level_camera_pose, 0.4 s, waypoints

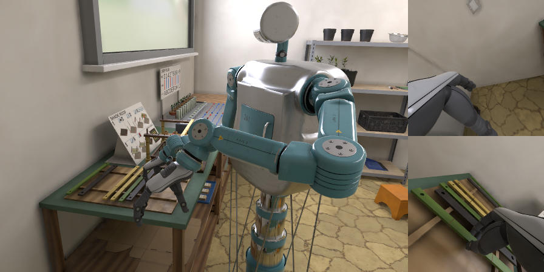R -220 624 1166, -1 100 0, -98 -1 20, 13, tips 15 33 126, 22 61 126, 4 61 126. L -90 404 601, 0 100 0, 91 0 41, 96, tips 15 12 123, 21 -106 124, 4 -106 125. Base. Camera 1456, 1 32 95, 100 -3 0
R445656542499600500402499520013t500500500i500500500m500500500 L477601400500600500591500541096t500500500i500500500m500500500 B500500500

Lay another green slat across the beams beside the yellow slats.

R445646542499600500402499520000t501515496i499490497m500495498
